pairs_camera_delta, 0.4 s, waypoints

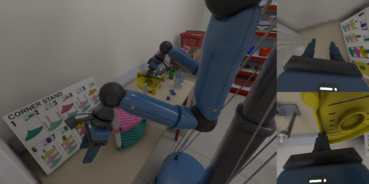R 66 -118 915, -42 63 65, -41 50 -76, 2. L -173 200 440, -44 86 27, -49 -47 73, 48. Base. Camera 1460, 0 -84 -54

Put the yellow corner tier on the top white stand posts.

R: position x=-52 y=-57 z=-59 rotation rx=-0.4 ry=-17.6 rz=-11.6 grip=-2 | L: position x=+0 y=+0 z=+0 | base forward=+0 left=+0 turn_left=+0.0
